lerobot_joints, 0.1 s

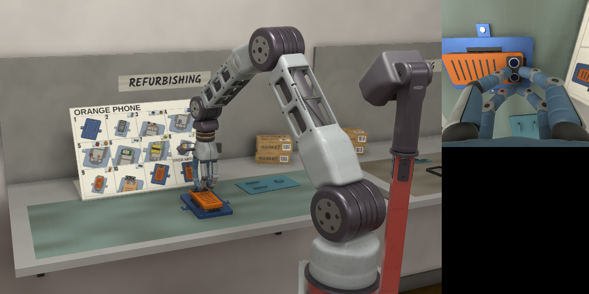R joints 47 34 96 0 50 12, 714 -429 46, 1 0 -100, 51 -86 1, 10, tips 18 -13 145, 18 13 146, -18 6 146, -18 -5 146. Torso joints 293. Base. Camera 437 1169 661, 14 -95 -29, -99 -14 1
{"j1.pos": 47.1, "j2.pos": 33.6, "j3.pos": 95.7, "j4.pos": 0.4, "j5.pos": 50.2, "j6.pos": 11.8, "grip.pos": 8, "thumb_x.pos": 18.5, "thumb_y.pos": -13.1, "thumb_z.pos": 145.4, "index_x.pos": 18.4, "index_y.pos": 13.2, "index_z.pos": 145.6, "middle_x.pos": -18.4, "middle_y.pos": 5.8, "middle_z.pos": 145.8, "ring_x.pos": -18.4, "ring_y.pos": -5.3, "ring_z.pos": 145.9, "t1.pos": 292.9, "forward.pos": 0.0, "left.pos": 0.0, "turn_left.pos": 0.0}

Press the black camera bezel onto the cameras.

{"j1.pos": 46.9, "j2.pos": 34.4, "j3.pos": 96.1, "j4.pos": -0.1, "j5.pos": 49.2, "j6.pos": 12.3, "grip.pos": 0, "thumb_x.pos": 18.5, "thumb_y.pos": 4.4, "thumb_z.pos": 137.4, "index_x.pos": 18.4, "index_y.pos": -12.3, "index_z.pos": 132.6, "middle_x.pos": -18.4, "middle_y.pos": -20.1, "middle_z.pos": 129.8, "ring_x.pos": -18.4, "ring_y.pos": 20.6, "ring_z.pos": 129.9, "t1.pos": 292.6, "forward.pos": -0.1, "left.pos": 0.0, "turn_left.pos": 0.0}
